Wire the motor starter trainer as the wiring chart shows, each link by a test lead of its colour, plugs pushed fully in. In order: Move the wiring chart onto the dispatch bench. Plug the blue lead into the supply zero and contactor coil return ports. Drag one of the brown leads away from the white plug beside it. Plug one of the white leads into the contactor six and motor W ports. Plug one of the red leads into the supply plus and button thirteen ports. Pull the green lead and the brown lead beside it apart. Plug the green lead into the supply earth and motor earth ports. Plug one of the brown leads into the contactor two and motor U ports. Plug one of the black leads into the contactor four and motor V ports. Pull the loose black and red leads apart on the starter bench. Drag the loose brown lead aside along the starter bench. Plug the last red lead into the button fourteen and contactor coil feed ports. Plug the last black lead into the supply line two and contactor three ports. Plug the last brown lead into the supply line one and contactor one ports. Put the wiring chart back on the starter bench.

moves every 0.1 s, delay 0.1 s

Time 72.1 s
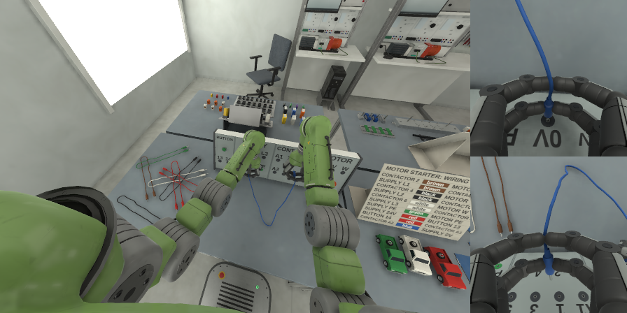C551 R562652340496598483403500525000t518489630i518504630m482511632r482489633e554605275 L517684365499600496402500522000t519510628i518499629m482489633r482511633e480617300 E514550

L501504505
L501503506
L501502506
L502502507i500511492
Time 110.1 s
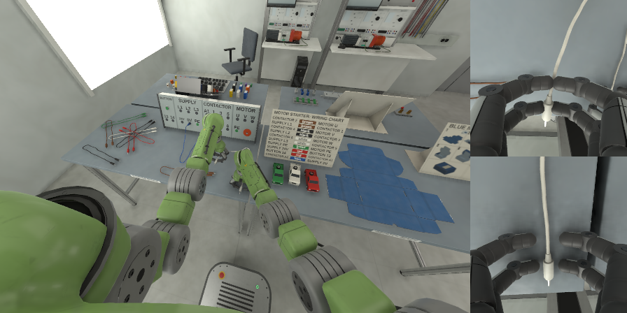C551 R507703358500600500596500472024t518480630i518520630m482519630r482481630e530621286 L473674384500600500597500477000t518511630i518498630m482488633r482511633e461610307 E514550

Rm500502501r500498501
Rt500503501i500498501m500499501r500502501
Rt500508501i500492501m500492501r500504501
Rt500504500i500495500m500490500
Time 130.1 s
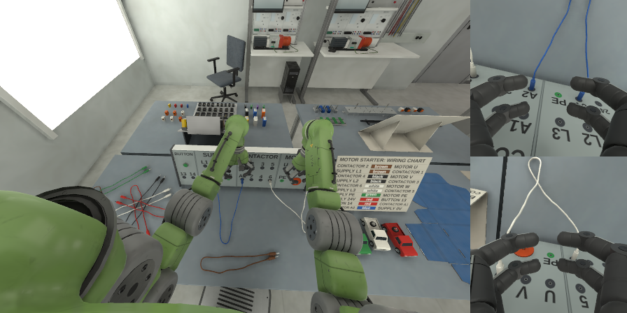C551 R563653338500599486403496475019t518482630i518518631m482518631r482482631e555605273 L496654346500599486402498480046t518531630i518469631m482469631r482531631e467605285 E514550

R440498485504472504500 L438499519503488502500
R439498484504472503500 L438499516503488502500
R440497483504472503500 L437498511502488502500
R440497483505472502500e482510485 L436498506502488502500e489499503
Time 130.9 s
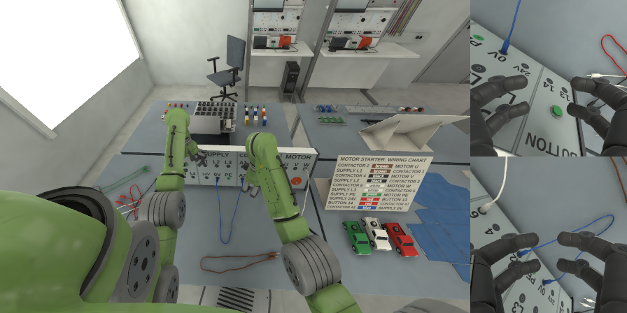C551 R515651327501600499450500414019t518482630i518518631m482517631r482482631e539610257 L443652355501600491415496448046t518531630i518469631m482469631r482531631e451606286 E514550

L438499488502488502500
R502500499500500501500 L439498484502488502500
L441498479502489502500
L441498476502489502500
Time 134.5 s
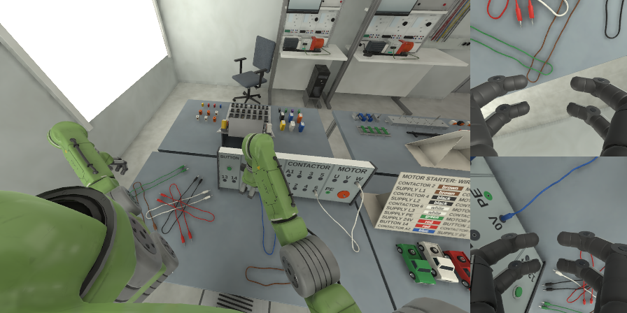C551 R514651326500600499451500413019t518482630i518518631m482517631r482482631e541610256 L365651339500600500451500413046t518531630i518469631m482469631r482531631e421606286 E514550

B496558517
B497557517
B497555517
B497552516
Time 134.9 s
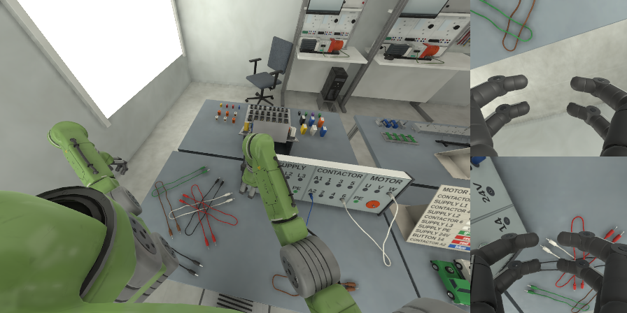C551 R515651326500600499451500413019t518482630i518518631m482517631r482482631e542610255 L365652339500600500451500413046t518531630i518469631m482469631r482531631e422606286 E514550

B497547515
B498543513
B498538511
B498532509
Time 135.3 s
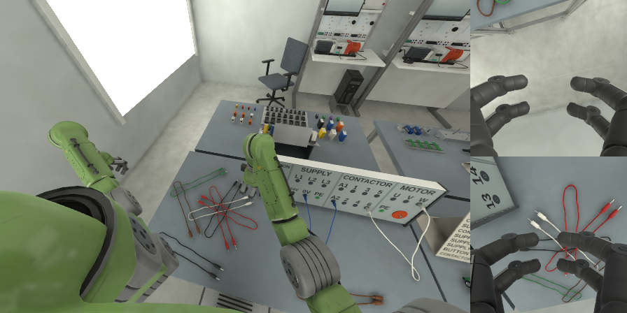C551 R515651326500600499451500413019t518482630i518518631m482517631r482482631e542610256 L366652339500600500451500413046t518531630i518469631m482469631r482531631e422606285 E514550

B499525508
B499518506
B499511504
hold
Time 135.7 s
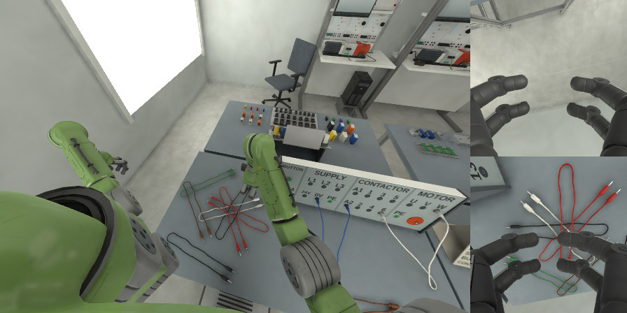C551 R516651326500600499451500413019t518482630i518518631m482517631r482482631e541610256 L366652339500600500451500413046t518531630i518469631m482469631r482531631e421606285 E514550

hold
hold
hold
hold
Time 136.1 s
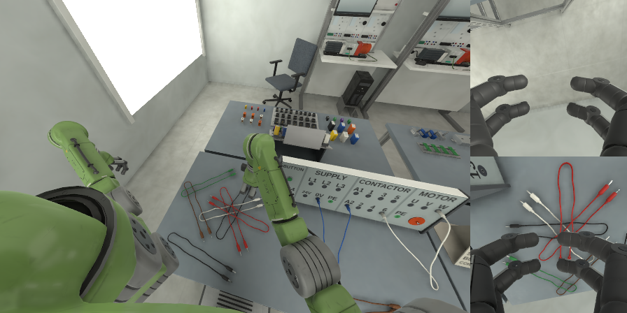C551 R515651327500600499451500413019t518482630i518518631m482517631r482482631e538610257 L365651340500600500451500413046t518531630i518469631m482469631r482531631e418606286 E514550

hold
hold
hold
hold
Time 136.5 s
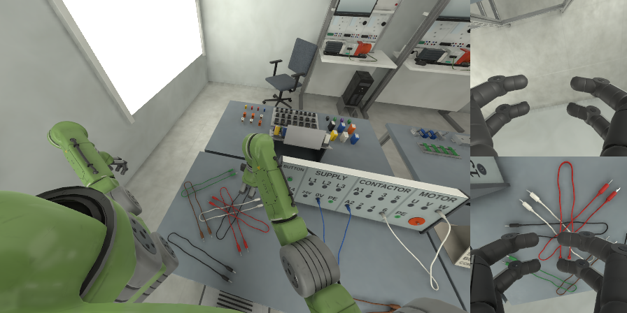C551 R515651326500600499451500413019t518482630i518518631m482517631r482482631e539610256 L365652339500600500451500413046t518531630i518469631m482469631r482531631e419606286 E514550

R498501499t500499500i500501500m500501500 L506500498
R479511501t500494500i500506500m500507500r500494500 L526510497
R459522503t500488501i500512500m500512500r500488500 L548520496
R449528503t500486503i500516504m500516504r500484504 L561526495
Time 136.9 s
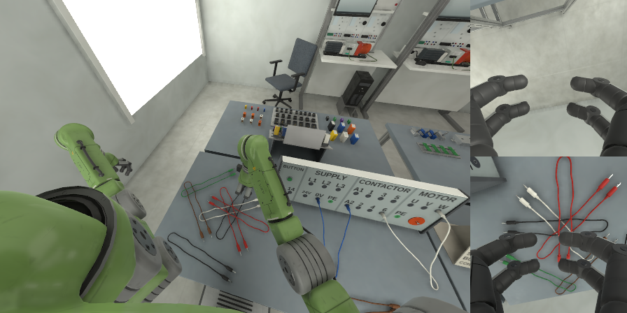C551 R509654327500600499451499413027t518478630i518521631m482521631r482479631e537611258 L372654339500600500451500413046t518531630i518469631m482469631r482531631e421607285 E514550

R447528503t500486509i500518512m500518512r500483512 L563526496
R446528503t500488512i500511511m500511511r500490511 L563526495
R446528503i500507508m500507508r500493508 L563526495
R446528503r500497503 L563527495
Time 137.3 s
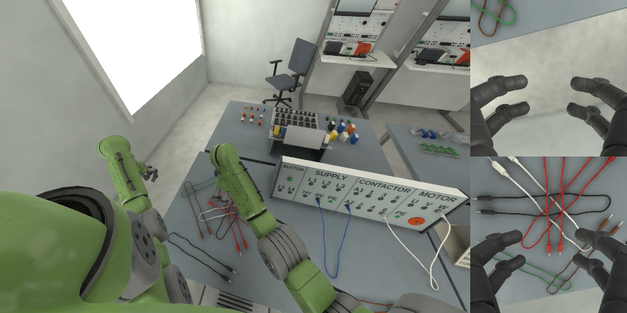C551 R486666329501600498451499413064t518460642i518540642m482540642r482461642e527617264 L397665337499600500451500413046t518531630i518469631m482469631r482531631e437615274 E514550

R448528503502500502500t500499501 L559525495
R458531502 L538516496
R472533501 L515505498
R486523500
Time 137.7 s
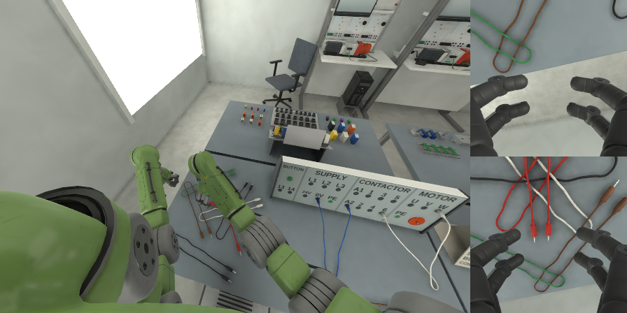C551 R467679331501600499451499413067t518459644i518542644m482542644r482458644e515619270 L417674336499600500451500413046t518531630i518469631m482469631r482531631e447619266 E514550

hold
hold
R501499498
hold
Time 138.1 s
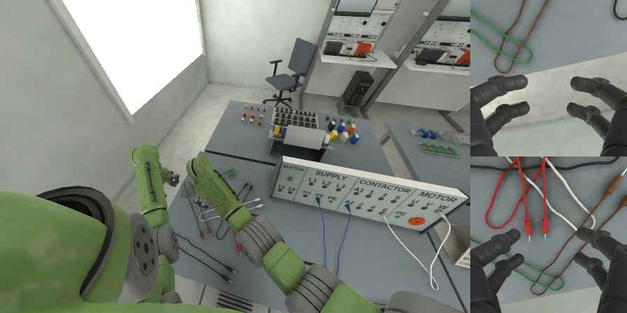C551 R465683331500600500451500413067t518458644i518542644m482542644r482458644e513621271 L417674336500600500451500413046t518531630i518469631m482469631r482531631e447619265 E514550

hold
R510510511
R519520522
R523525527500499500500
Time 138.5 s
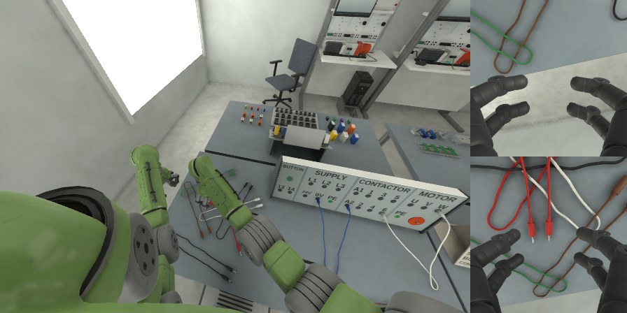C551 R467686334500600500451500413067t518458644i518542644m482542644r482458644e514621272 L417674337500600500451500413046t518531630i518469631m482469631r482531631e447619266 E514550

R522524526501499500500
R516523518
R509521509 L501499498
R505516504e500499504 Le499512502
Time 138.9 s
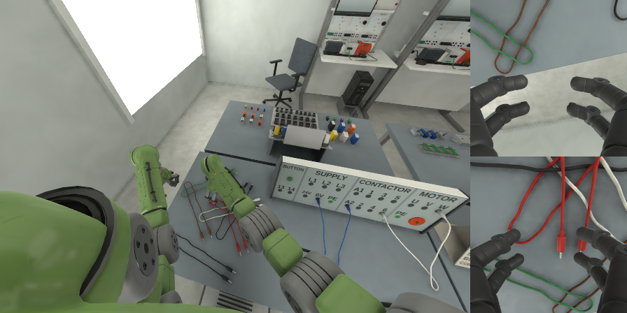C551 R474696343500600499452500412067t518458644i518542644m482542644r482458644e515620278 L417674336500600500451500413046t518531630i518469631m482469631r482531631e447619265 E514550

R504510503e499495506
R502505502e499495504
R501500501e499497502
Re500500500
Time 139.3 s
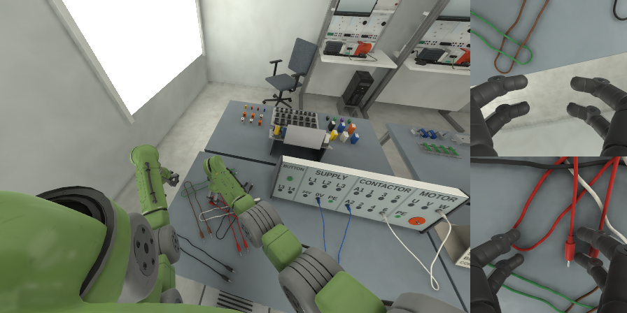C551 R475700345500600500452500412067t518458644i518542644m482542644r482458644e515618281 L417673336500600500451500413046t518531630i518469631m482469631r482531631e447621266 E514550

hold
hold
hold
R501502499t500502497i500498497m500498497r500502497
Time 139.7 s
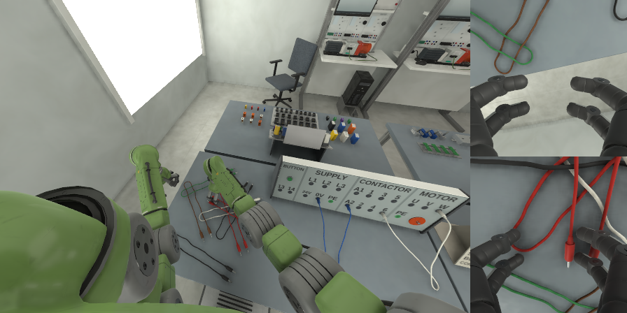C551 R475700345500600500452500412067t518458644i518542644m482542644r482458644e515618281 L417673336500600500451500413046t518531630i518469631m482469631r482531631e447621266 E514550

R501505499t500506492i500493489m500493489r500508489
R501507498t500512487i500489487m500489487r500512487
R501507498i500489491m500489491r500511491
R500505499t500506495i500490496m500490496r500510496
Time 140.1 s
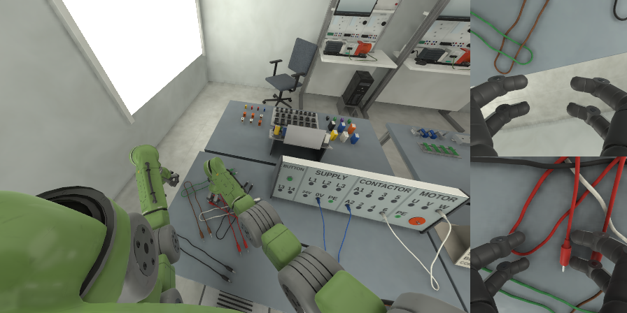C551 R476702345500600500452500412047t518469633i518532633m482532633r482469632e515618281 L417673336500600500451500413046t518531630i518469631m482469631r482531631e447621266 E514550

R501503499i500491499m500491499r500510499
Rt500503500i500488500m500488500r500512500
R500499499500500500500t500505500i500488500m500488500r500512500
R497494500500501500500t500509500i500489500m500489500r500507500
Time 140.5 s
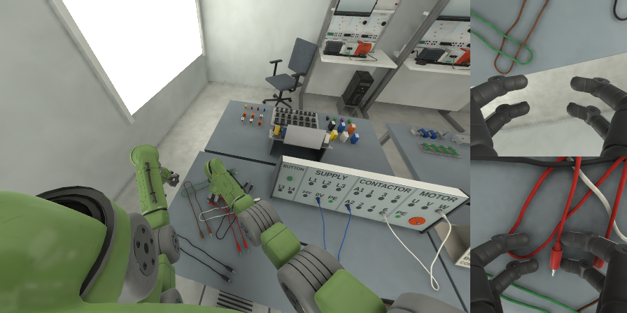C551 R476704345500600500452500412030t518473631i518519631m482519631r482482631e515618282 L417673336500600500451500413046t518531630i518469631m482469631r482531631e447621266 E514550

R492491501500502500500t500512500i500494500m500494500r500505500
R486493503500504500500t500510500i500496500m500496500r500504500
R482498505500506500500t500503500i500498499m500498499r500501500
R483499506500505500500t500499498i500493497m500493497r500506497
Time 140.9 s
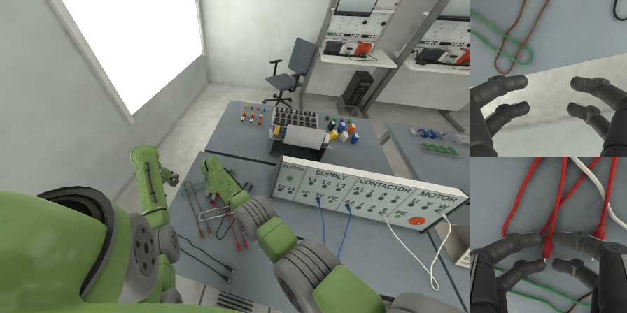C551 R471702346500600500448500414009t518486631i518511631m482511631r482489631e512615284 L417673336500600500451500413046t518531630i518469631m482469631r482531631e447621266 E514550

R490498502500503500500t500501500i500499500m500499500r500501500e485465517
R497497499t500502499i500499499m500499499r500502499
Rt500506498i500495497m500495497r500506497
Rt500503499i500495498m500496498r500504498
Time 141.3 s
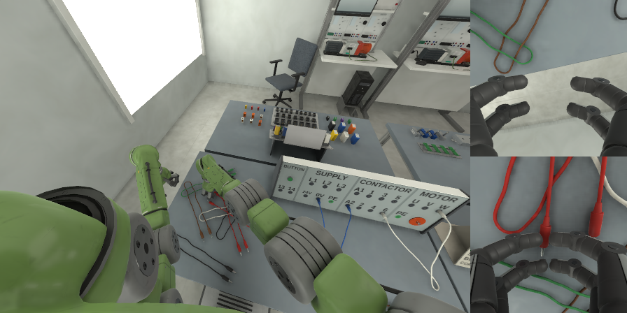C551 R467702347501600500445500417005t518487630i518508630m482508630r482491630e506603290 L417673336500600500451500413046t518531630i518469631m482469631r482531631e447621265 E514550

Rt500502502i500503502m500503502r500497502
R501498498t500500502m500504502
Ri500505502
hold
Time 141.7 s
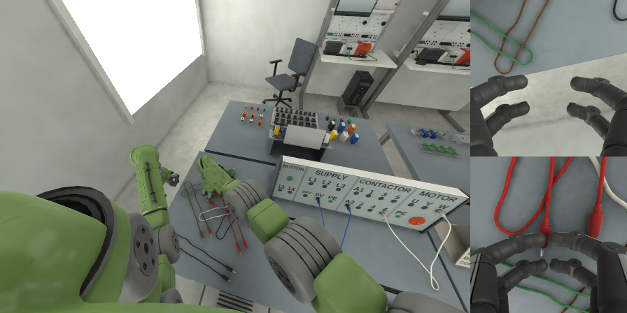C551 R467701348500600500445500417003t518490630i518509630m482509630r482490631e505604290 L417673336500600500451500413046t518531630i518469631m482469631r482531631e447621266 E514550

Rt500499501i500502500m500502500r500498500
R501499498t500492501i500507500m500507500r500493500
R501499498501501501500t500486502i500510500m500510500r500490500e502507497
Rt501486502
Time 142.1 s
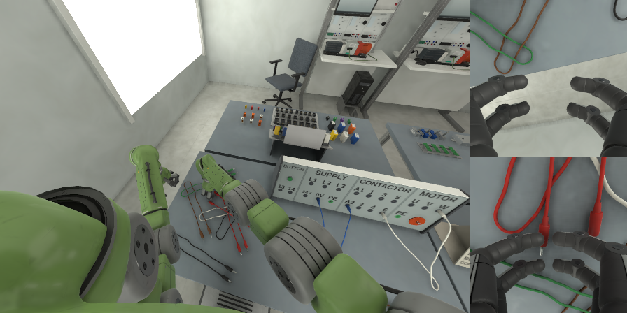C551 R467701348500600500445500417012t518485631i518514631m482514630r482486631e506604290 L417673336500600500451500413046t518531630i518469631m482469631r482531631e447622266 E514550

R501499497t500494500
R500499498500500500500t500501499
Rt500504499
hold
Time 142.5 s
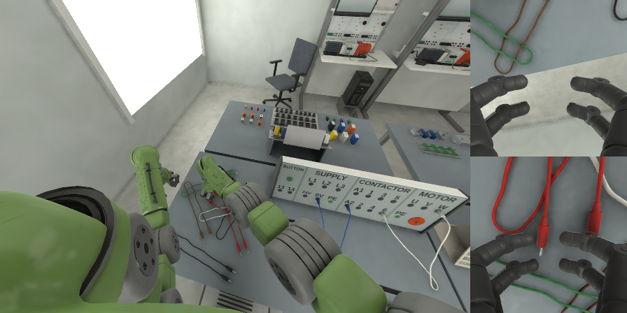C551 R467702348500600500444500417027t518477631i518520631m482520631r482479631e506606289 L417674336500600500451500413046t518531630i518469631m482469631r482531631e447622266 E514550

hold
hold
hold
R501499497
hold
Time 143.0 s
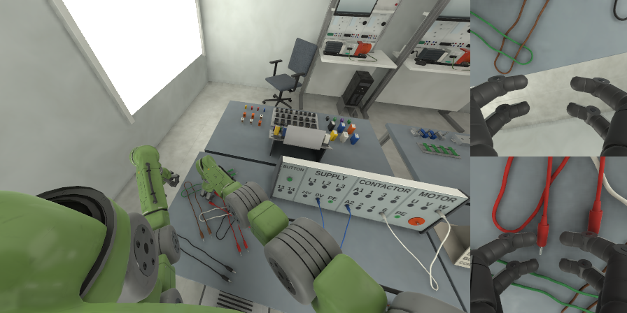C551 R467702348500600500444500417025t519480631i518520631m482520631r482479631e506606289 L417674336500600500451500413046t518531630i518469631m482469631r482531631e447622266 E514550

hold
hold
hold
R500489499t500498500i500502500m500502500r500499500e506521491
R499479500500501500500t500493500i500507500m500507500r500493500e508528487
